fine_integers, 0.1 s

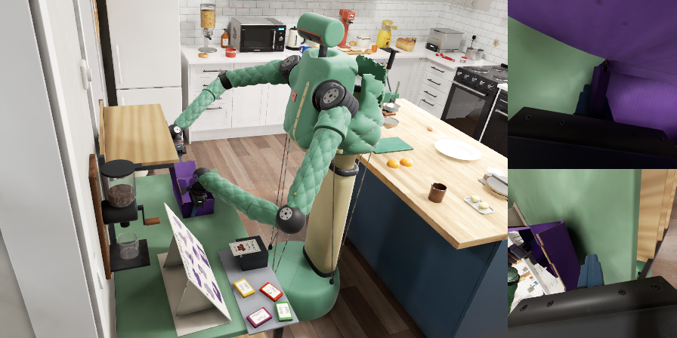R 682 -277 55, -4 68 -73, 4 -73 -68, 0. L 693 103 19, 24 1 -97, 1 -100 0, 10. Base. Camera 971 1632 1194, -30 -81 -51, -95 32 6
68188,-27657,5508,-23937,-612,305,0,69343,10324,1926,-31135,-202,-3867,992,0,0,0

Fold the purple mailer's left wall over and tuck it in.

68041,-25041,3498,-23590,-551,246,3,69330,10491,1333,-31120,-141,-4094,904,-6,-8,-9
